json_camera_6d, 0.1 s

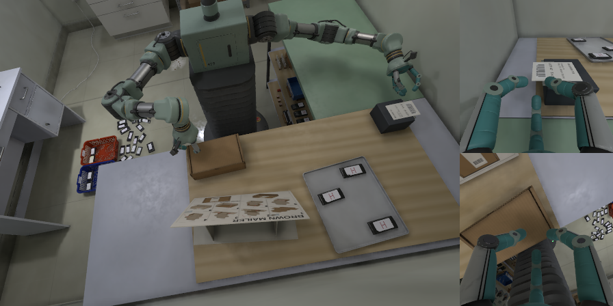R -158 -29 880, 4 44 90, -66 -66 36, 40, tips 0 -28 147, 24 14 146, -24 14 146. L 779 -275 950, 20 97 -16, -88 11 -46, 33, tips 0 25 146, 21 -12 147, -22 -13 146. Base. Camera 1785, -13 -42 -90
{"right": {"position": [-0.158, -0.029, 0.880], "rotation": [-0.754, 0.603, -0.260, -0.655, -0.665, 0.359], "gripper": 0.040, "thumb": [0.000, -0.028, 0.147], "index": [0.024, 0.014, 0.146], "middle": [-0.024, 0.014, 0.146]}, "left": {"position": [0.779, -0.275, 0.950], "rotation": [0.424, -0.236, -0.875, -0.883, 0.108, -0.457], "gripper": 0.033, "thumb": [0.000, 0.025, 0.146], "index": [0.021, -0.012, 0.147], "middle": [-0.022, -0.013, 0.146]}, "base": [0.000, 0.000, 0.000]}

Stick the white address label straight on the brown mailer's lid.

{"right": {"position": [-0.158, -0.028, 0.880], "rotation": [-0.754, 0.604, -0.259, -0.655, -0.665, 0.359], "gripper": 0.040, "thumb": [0.000, -0.028, 0.147], "index": [0.024, 0.014, 0.146], "middle": [-0.025, 0.014, 0.146]}, "left": {"position": [0.783, -0.247, 0.950], "rotation": [0.406, -0.322, -0.855, -0.893, 0.058, -0.446], "gripper": 0.034, "thumb": [0.000, 0.025, 0.146], "index": [0.021, -0.012, 0.147], "middle": [-0.022, -0.013, 0.147]}, "base": [0.000, 0.000, 0.000]}
